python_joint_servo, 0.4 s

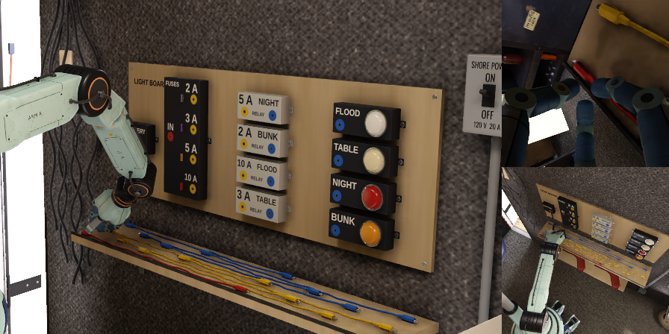R joints -33 64 67 70 47 61, 445 539 39, -17 77 -62, 5 -62 -78, 14, tips 0 -15 147, 13 7 147, -13 7 147. Torso joints 246. Base. Camera -320 -1475 583, 52 84 -18, 85 -52 2
arm.servo_j([-0.573, 1.121, 1.161, 1.217, 0.813, 1.066])
arm.gripper.move(0.014)
arm.move_thumb(0.000, -0.015, 0.147)
arm.move_index(0.013, 0.007, 0.147)
arm.move_middle(-0.013, 0.007, 0.147)
torso.move(0.246)
base.move(0.000, 0.000, 0.000)

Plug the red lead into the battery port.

arm.servo_j([-0.601, 1.182, 1.082, 1.211, 0.799, 1.101])
arm.gripper.move(0.015)
arm.move_index(0.014, 0.007, 0.146)
arm.move_middle(-0.014, 0.007, 0.146)
